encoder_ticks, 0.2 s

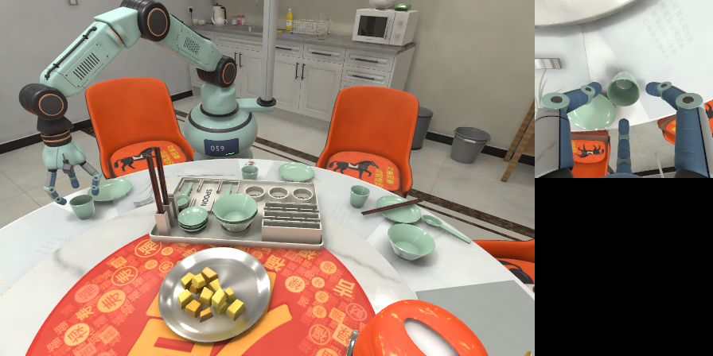R joints 39 45 70 7 57 50, 464 -390 87, 1 -1 -100, -3 -100 1, 72, tips 0 -44 147, 38 22 147, -38 22 147. Torso joints 205. Base. Camera 1200 28 569, -83 12 -54, 13 99 2
2488,2555,2842,2133,2699,2613,72,0,-44,147,38,22,147,-38,22,147,205,0,0,2048

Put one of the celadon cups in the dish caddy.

2485,2581,2841,2135,2674,2613,71,0,-44,147,38,22,147,-38,22,147,205,0,0,2048
